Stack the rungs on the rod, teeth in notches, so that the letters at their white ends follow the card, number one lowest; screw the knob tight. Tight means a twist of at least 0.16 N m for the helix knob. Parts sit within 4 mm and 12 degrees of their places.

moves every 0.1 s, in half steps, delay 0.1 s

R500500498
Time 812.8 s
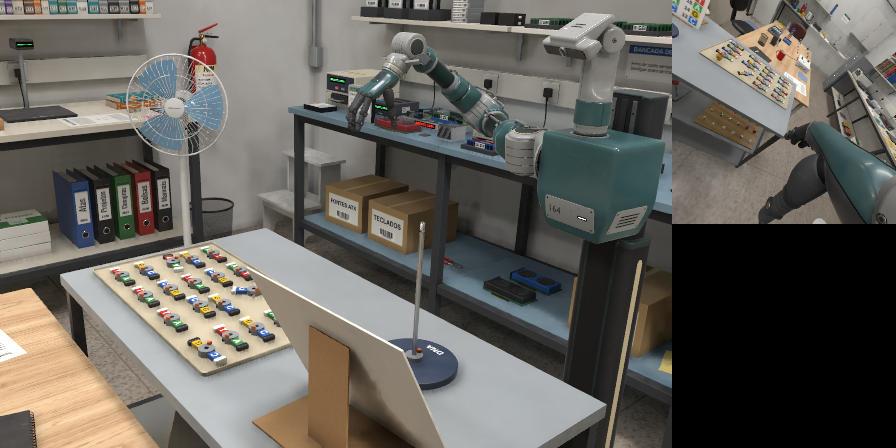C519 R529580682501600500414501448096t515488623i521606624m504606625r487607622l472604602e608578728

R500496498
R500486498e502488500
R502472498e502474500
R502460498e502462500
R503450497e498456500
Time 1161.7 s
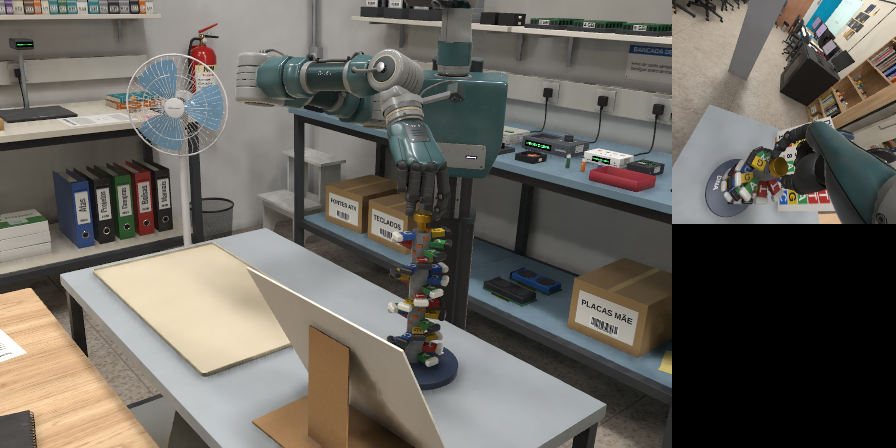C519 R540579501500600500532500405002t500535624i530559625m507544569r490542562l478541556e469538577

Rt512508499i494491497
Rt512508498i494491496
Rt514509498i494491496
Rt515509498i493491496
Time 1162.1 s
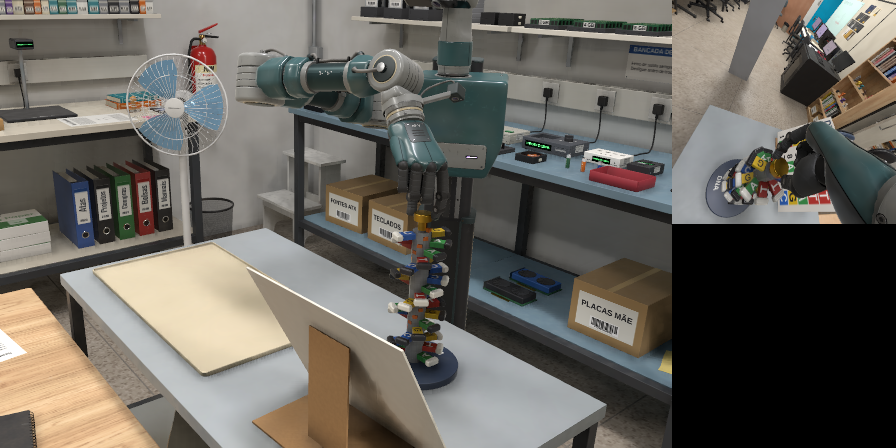C519 R541579501500600500532500405005t501533623i526561625m507544569r490542562l478541556e469538577

Rt516510497i493491496
Rt516511497i493490496
Rt517512497
Ri497488496
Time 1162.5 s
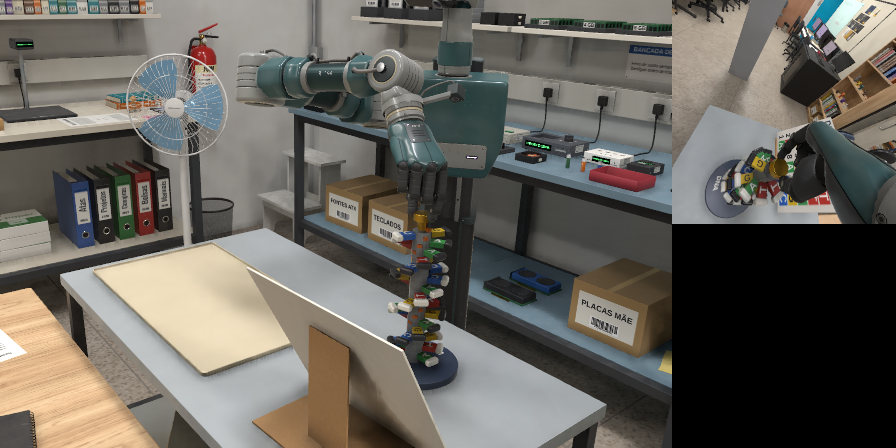C519 R540579500500600500532500405009t505531623i518565625m507544569r490542562l478541556e468538577

Rt510510497i499489497
Rt508502499i499497499
Rt505493500i499506500
Rt505493501i499507500
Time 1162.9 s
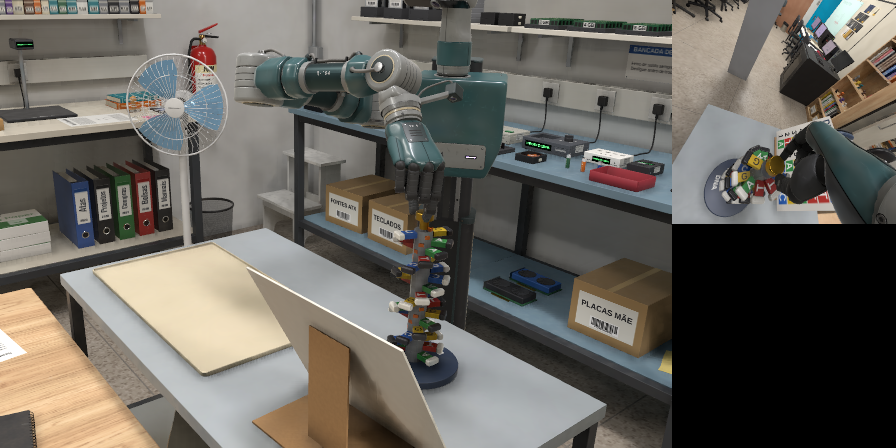C519 R540579500500600500532500405012t511528623i515566625m507544569r490542562l478541556e468538577

Ri500505500
hold
hold
hold
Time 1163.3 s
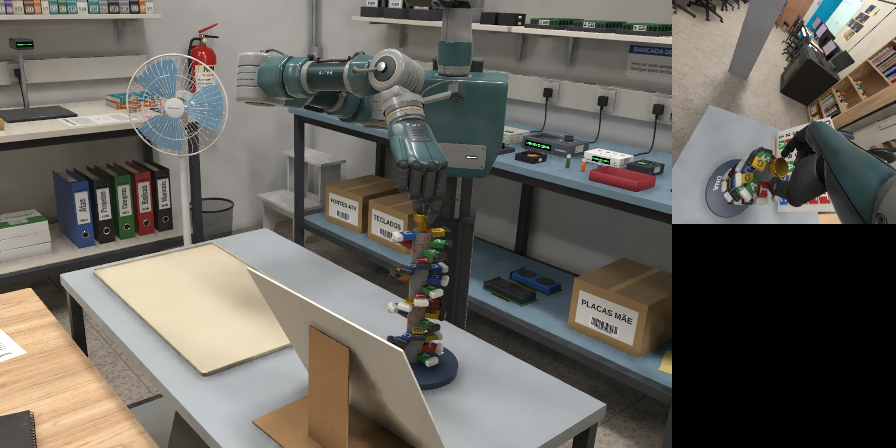C519 R540579501500600500532500405019t515524624i515571625m507544569r490542562l478541556e469538577

Rm500500501
Rt500499500i500499500m500499505r500500502l501499503
Rl501498503
R504500501500498500500t500498501i500501501m499500502r500500502l500499503
R504500501499490499500m499500501r500499501
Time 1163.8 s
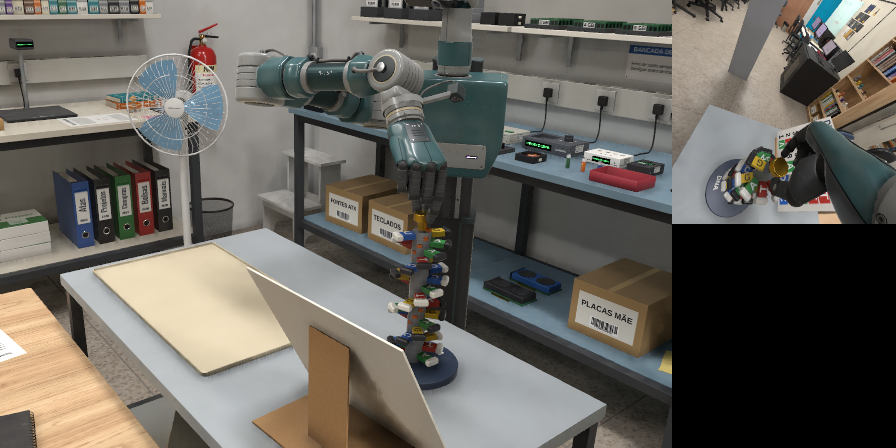C519 R540579501500600500532500405019t515523624i515571625m507543573r490542564l479539558e469538577

R503500503497484500500m500500501r500499501l500500501
R501500501499480501500t501500500r500499501
R501498501500480500500r500499501
R504498501500486500500
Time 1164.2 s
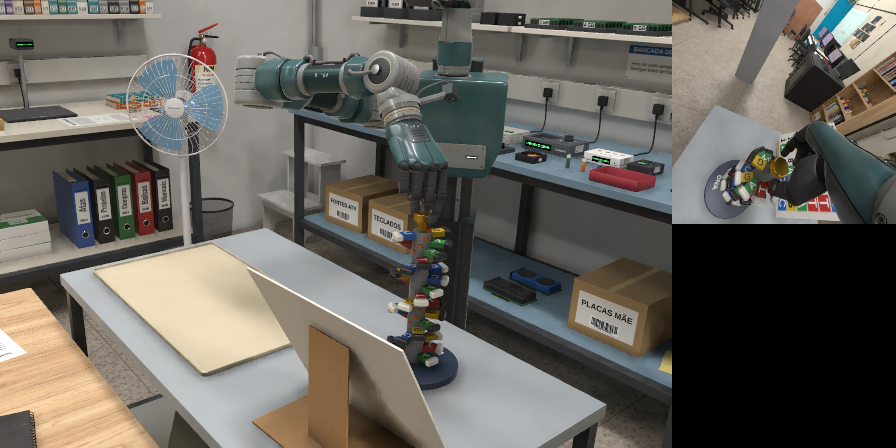C519 R540579501500600499542500409022t515522625i515573626m506543574r490541565l478539559e468540577

hold
hold
Rt500504500i500495500
Rt500510500i500490500
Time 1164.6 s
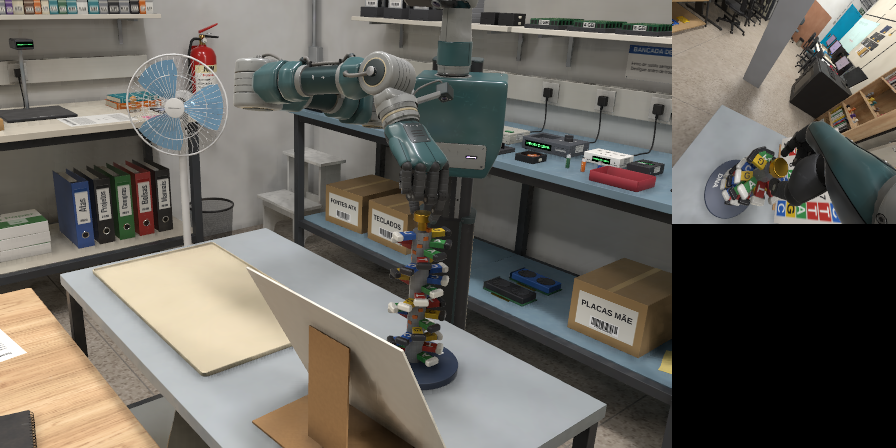C519 R540579501500600499546499411020t515523625i515572626m506543574r490540566l478539559e467540577

Rt500504499i500496499
Rt500511497i501489497m500500498r500500499l501500499
Rt501519494i503481494m500500497r500500497l501500497
Rt502523492i504477492m500500497
Rt502523493m500500497r500500497l501500497
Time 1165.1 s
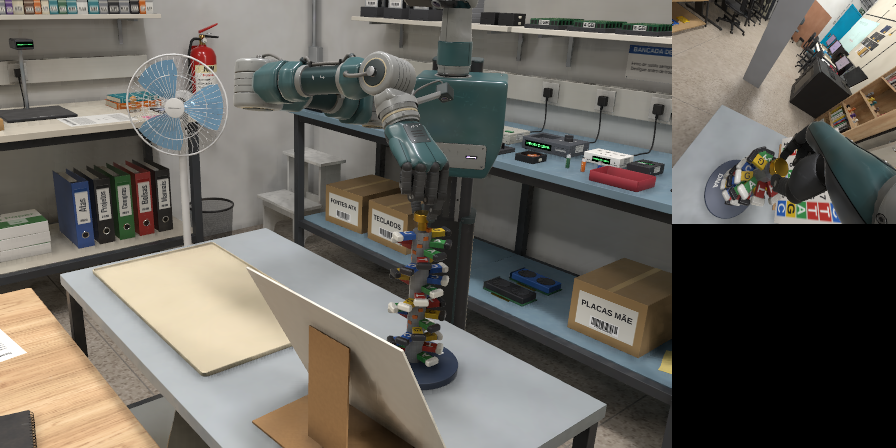C519 R540579501500600499546500411012t515528624i515566625m507544572r490540564l479539558e467541577

Rm500500497r500500497
Rm500500497l500500498
Rm500500497r500500497l500500498
hold
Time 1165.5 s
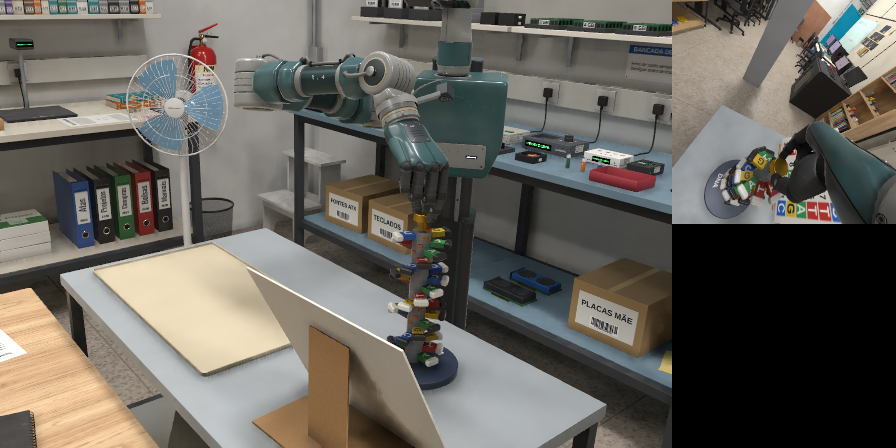C519 R540579501500600499546499411011t516529624i517566625m507544568r490540560l479539555e467540577

Rm500500497r500501497l500501498
R504500501500502500500
R504500501500506500500m500500497l500501498
R503500503500510500500
R503498503500512500500t502522493m500501498r500501499l500501499
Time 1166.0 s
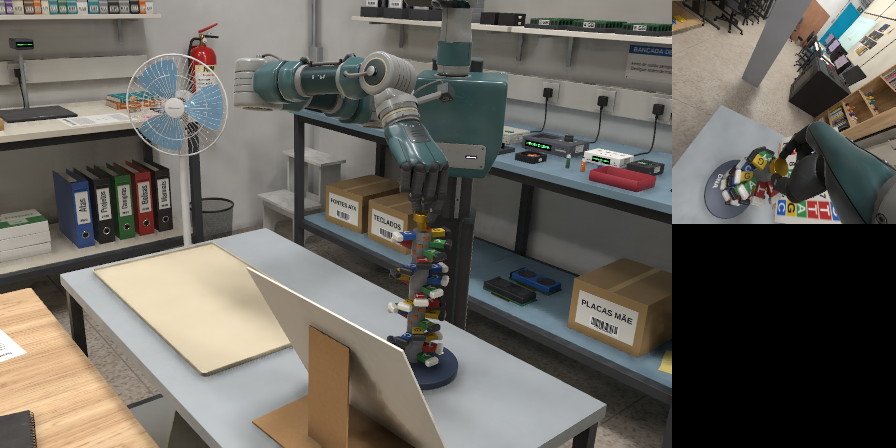C519 R540579501500600499543499410011t515528624i517566625m507544564r490541557l478540552e468540577

R503498503500512500500
R504500501500512500500
R501500501500512500500t504522493r499501499l500501500
R501498501500512500500
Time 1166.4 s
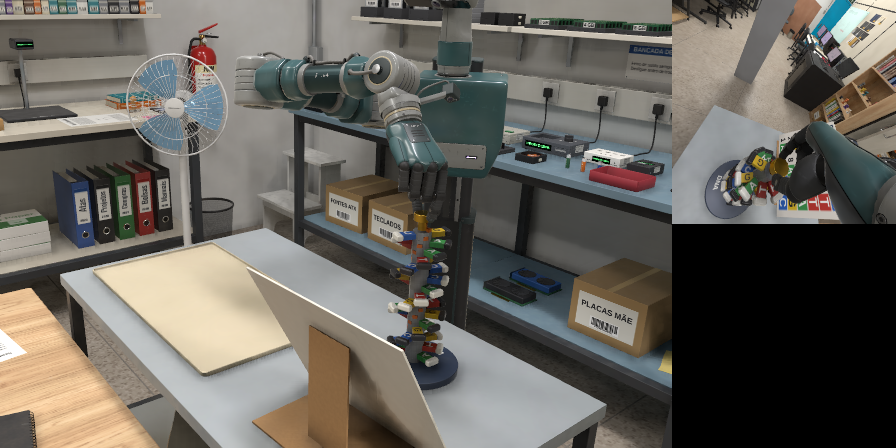C519 R540579501500600499536499407012t514529624i517565625m507545563r490542556l478541551e468539577

R503498500500512500500
R504498501500512500500t506522493r500501500
R503498503500512500500
R503500503499512501500
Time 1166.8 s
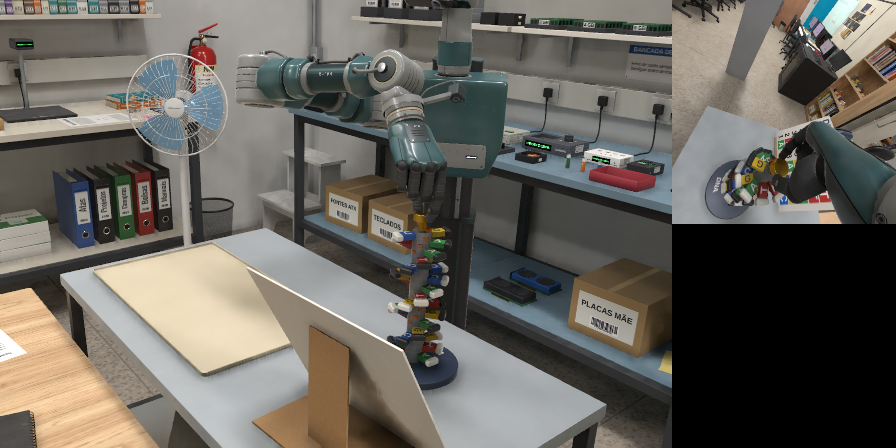C519 R540579501501600500528499404012t513528624i517565625m507545563r490543556l478542551e469538577

R503498503499512501500t508522493
R504498501500512500500e504490499
R504498501500512500500
R504498501500512500500t510523492
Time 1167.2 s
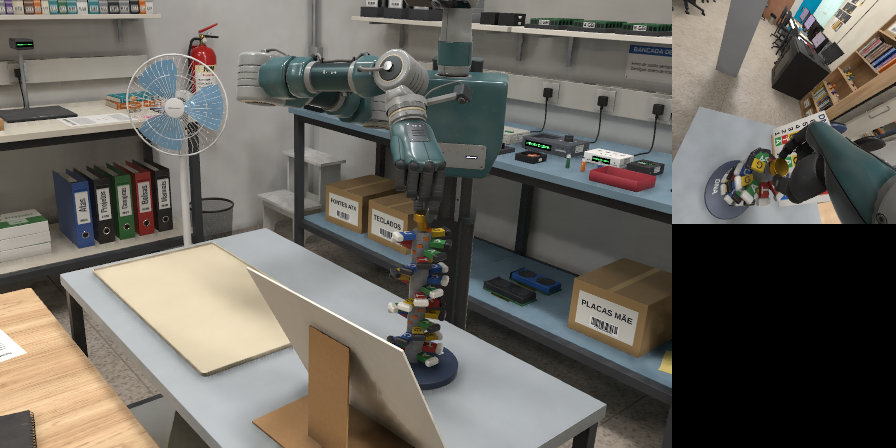C519 R540579501500600499520499402012t512528624i518565625m507545563r490543556l478542551e469537576

hold
R503498503500506500500
hold
Rt512523492
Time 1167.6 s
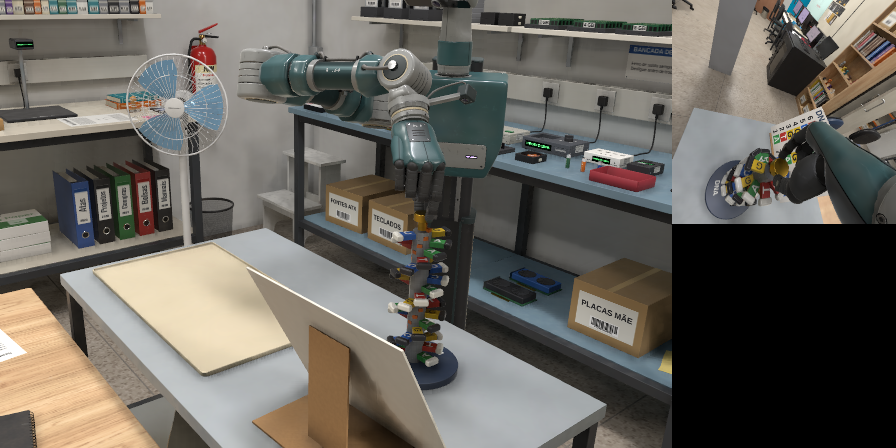C519 R540579501500600499516499401011t512529624i518565625m507545563r490543556l478542551e470536576

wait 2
Rt513522493i501479493
Rt507511497i500490497
Rt499500500i500501500
Rt498499500
Rt498498500i501501500
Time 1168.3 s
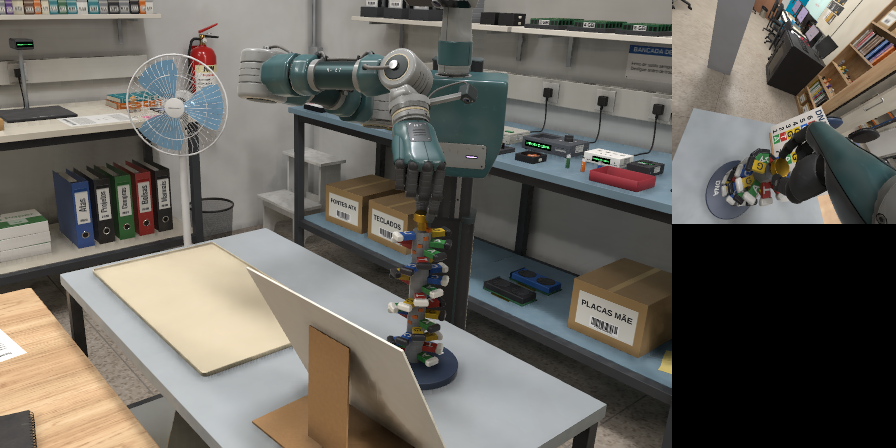C519 R541579501500600499515499401014t513527624i518568626m507545563r490543556l478542551e470536576

R500500500t499498500i500501500
Rt499497500i500503500
Rt501494500i499506500m500499505r500500503l500500502
Rt502495500i498504500m500499506r500500504l501498505
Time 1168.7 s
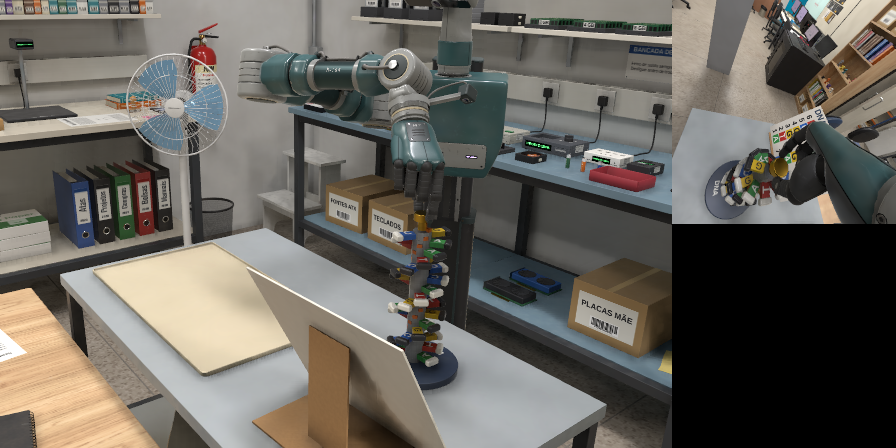C519 R540579501500600499515499401019t512524624i518571626m507544564r490543557l478542552e470536576

Ri498502500m500500506r500499504l501497504
Rt502499500i498500500m500500506r500496505l501498504
R504490501t501494500i499505500m500500505r500497504l500500503
R503476503t501489500i499511500r500498503l500500503
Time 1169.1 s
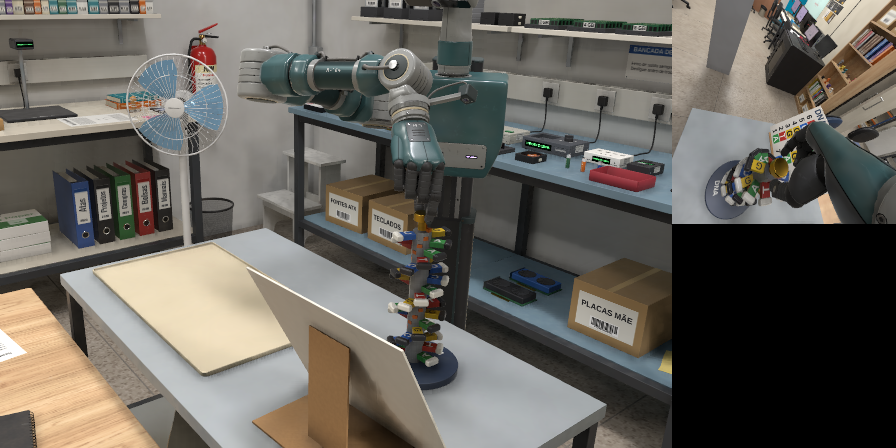C519 R540578501500600499515499401025t514519624i515574626m507544572r490540563l479539557e470536576

R499456507m500500502r500500502
R491438511
R473436521r500501501
R453450532t500499500r500501501e470484541
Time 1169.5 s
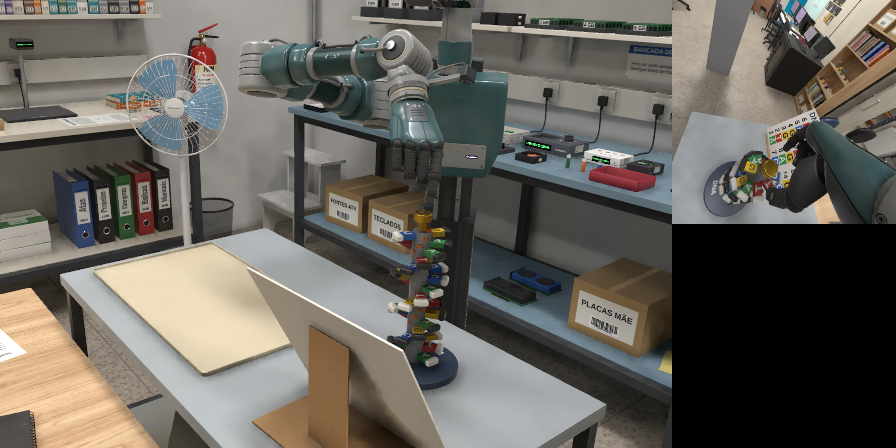C519 R538568502500600499515499401039t515510624i515584626m507544574r490540565l478539559e469532579

R429470547e450498560
R410482560e438510577
R397488567e433524588
R395490570501500501500e437526596
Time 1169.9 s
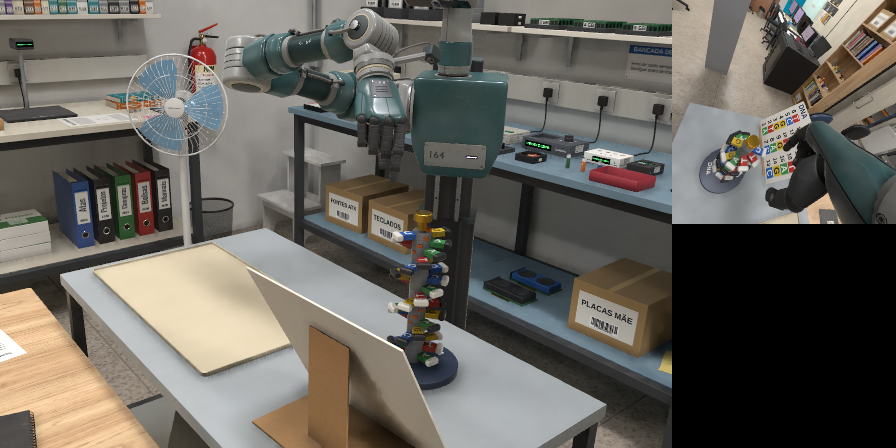C519 R521563513500600499515499401039t515509624i515584626m507544574r490540566l478539559e457534594

R399490565e445530593
R407490563e455530589
R426492550e468524573
R450494535
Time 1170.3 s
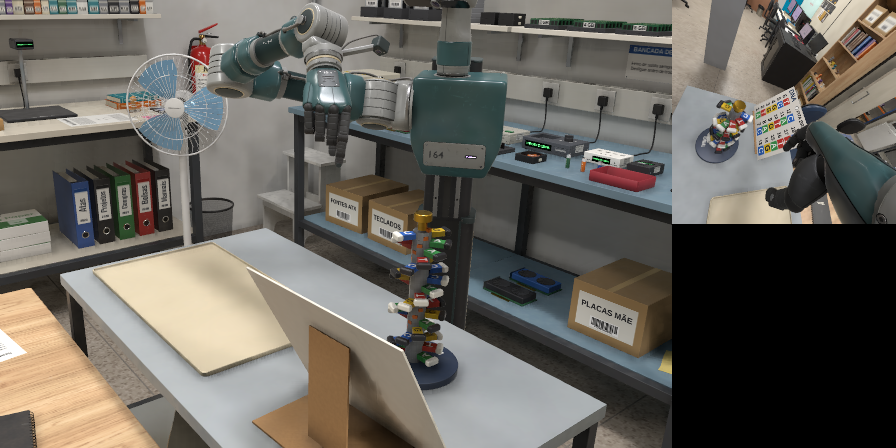C519 R501562525500600499515499401039t515509624i515584626m507544574r490540566l478539559e448539611

R476498518
hold
hold
hold
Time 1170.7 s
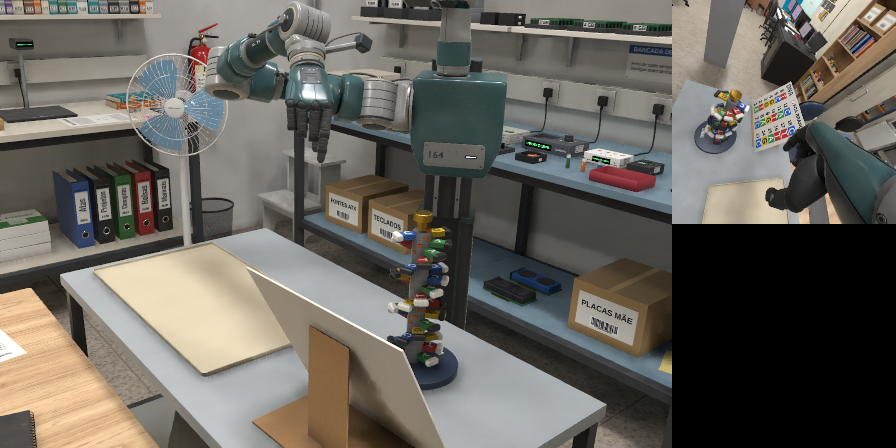C519 R498561527500600499515499401039t515509624i515584626m507544574r490540566l478539559e447540614

hold
hold
hold
hold
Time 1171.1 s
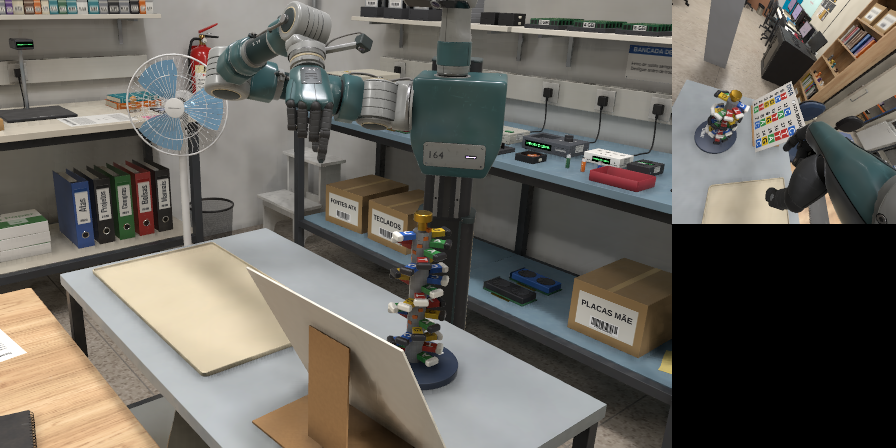C519 R498561527500600500515500401039t515509624i515584626m507544574r490540566l478539559e447540614

hold
hold
hold
hold
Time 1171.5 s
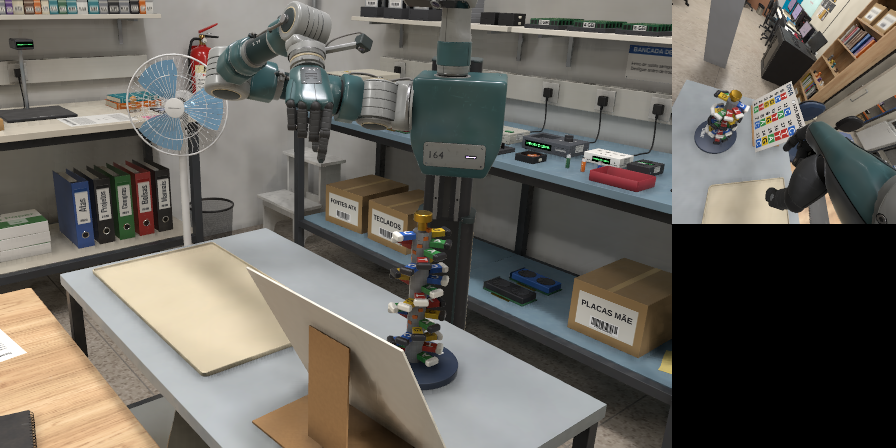C519 R498561527500600500515500401039t515509624i515584626m507544574r490540566l478539559e447540614

done
